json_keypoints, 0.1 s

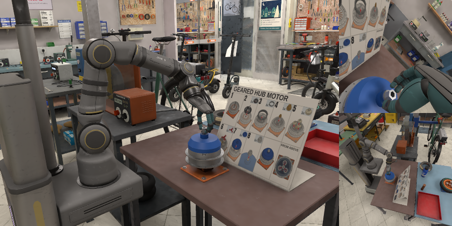R 402 -166 167, 0 0 -100, -8 -100 0, 27, tips 13 20 105, 18 59 106, 4 59 105. Base. Camera -260 -860 520, 57 77 -29, 80 -60 -4
{"arm": {"points": [402.3, -166.3, 287.2, 403.9, -142.7, 167.3, 400.1, -189.2, 167.2], "thumb": [12.7, 19.9, 104.6], "index": [18.0, 59.1, 105.5], "middle": [3.6, 59.2, 105.0]}, "base": [0.0, 0.0, 0.000]}

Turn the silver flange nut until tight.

{"arm": {"points": [402.3, -166.4, 287.1, 389.6, -145.2, 167.4, 413.2, -185.7, 166.9], "thumb": [12.5, 20.0, 104.6], "index": [17.9, 59.5, 105.3], "middle": [3.6, 59.5, 104.8]}, "base": [0.0, 0.2, 0.001]}
